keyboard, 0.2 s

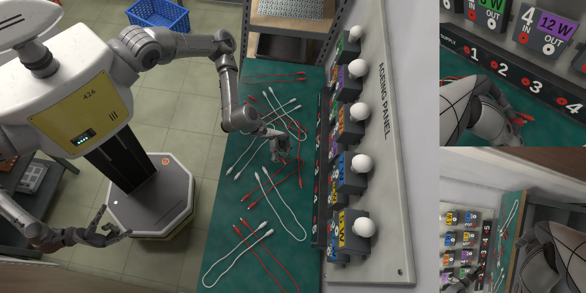R -379 941 186, 73 -23 65, 66 50 -56, 74, tips 9 -10 133, 17 112 134, 7 47 80, -10 43 71. L 219 954 415, 23 67 -70, -86 -21 -48, 0, tips 18 -39 123, 19 -61 123, 7 -49 67, -11 -46 60. Base. Camera 1868, -2 90 45, 100 2 0

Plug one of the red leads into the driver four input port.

L> a1 r17 w13 k3 q6 j4
